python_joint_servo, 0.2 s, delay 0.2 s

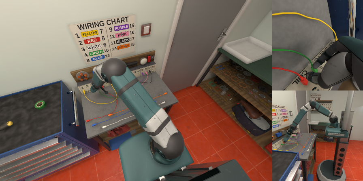R joints -26 53 90 1 -80, 663 264 83, 61 -36 -71, 7 91 -40, 4, tips 19 34 124, 16 62 125, 7 44 65. Torso joints 705. Base. Camera 10 150 828, 57 -19 -80, -32 -95 0
arm.servo_j([-0.458, 0.917, 1.572, 0.022, -1.394])
arm.gripper.move(0.004)
arm.move_thumb(0.019, 0.034, 0.124)
arm.move_index(0.016, 0.062, 0.125)
arm.move_middle(0.007, 0.044, 0.065)
torso.move(0.705)
base.move(0.000, 0.000, 0.000)

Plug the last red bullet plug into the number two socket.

arm.servo_j([-0.498, 0.827, 1.756, -0.131, -0.700])
arm.gripper.move(0.008)
arm.move_thumb(0.015, 0.030, 0.124)
arm.move_index(0.016, 0.063, 0.125)
arm.move_middle(0.006, 0.043, 0.073)
